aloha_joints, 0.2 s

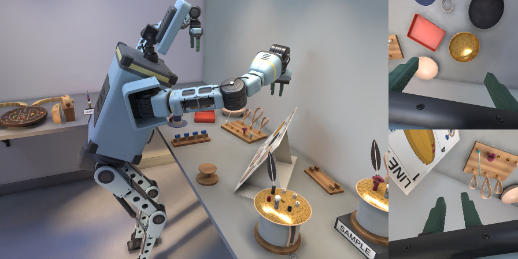R joints 126 30 -74 62 93 -92 -13, 664 -210 323, 23 26 -94, -74 68 1, 26. L joints 167 59 -113 83 113 -115 24, 455 437 422, 0 0 -100, 0 100 0, 110. Torso joints 413. Base. Camera -91 -1370 774, 26 86 -44, 96 -29 1
[2.916, 1.029, -1.964, 1.446, 1.970, -2.004, 0.417, 1.00, 2.194, 0.523, -1.298, 1.082, 1.627, -1.607, -0.233, 0.24, 0.413, 0.000, 0.000, 0.000]

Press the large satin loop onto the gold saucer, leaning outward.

[2.914, 1.030, -1.965, 1.448, 1.970, -2.001, 0.418, 1.00, 2.175, 0.439, -1.297, 1.106, 1.581, -1.549, -0.077, 0.24, 0.413, 0.000, 0.000, 0.000]
